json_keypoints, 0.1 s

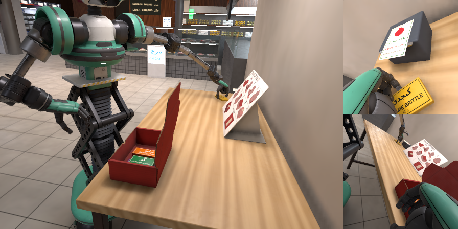R 345 -305 137, 3 21 -98, 18 96 21, 31, tips 15 24 124, 21 70 126, 4 70 125, -13 71 122, -27 72 109. L 358 782 15, 0 1 -100, -50 -87 0, 32, tips 15 -13 124, 15 -78 125, 6 -44 72, -10 -40 64, -21 -39 58. Base. Camera 1034 -599 487, -59 71 -39, 76 65 4
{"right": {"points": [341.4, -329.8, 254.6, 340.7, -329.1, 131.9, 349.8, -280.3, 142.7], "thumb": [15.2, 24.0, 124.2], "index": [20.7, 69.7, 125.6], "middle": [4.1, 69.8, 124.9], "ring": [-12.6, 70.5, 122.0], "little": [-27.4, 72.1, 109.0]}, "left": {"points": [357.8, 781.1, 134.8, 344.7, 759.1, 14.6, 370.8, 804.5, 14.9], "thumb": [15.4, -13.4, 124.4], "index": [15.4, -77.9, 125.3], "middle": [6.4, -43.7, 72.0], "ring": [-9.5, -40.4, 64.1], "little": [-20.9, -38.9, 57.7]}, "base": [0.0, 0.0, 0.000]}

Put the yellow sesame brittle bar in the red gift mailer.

{"right": {"points": [341.3, -329.9, 254.6, 340.7, -329.0, 131.9, 349.7, -280.4, 142.7], "thumb": [15.3, 23.8, 124.0], "index": [20.7, 70.0, 124.8], "little": [-27.8, 71.9, 109.0]}, "left": {"points": [357.5, 780.6, 137.9, 348.1, 765.1, 17.8, 366.7, 797.5, 18.0], "thumb": [16.8, -39.3, 119.3], "index": [17.7, -52.2, 119.3], "middle": [6.4, -43.7, 69.0], "ring": [-9.5, -40.4, 61.2], "little": [-20.3, -38.9, 56.1]}}
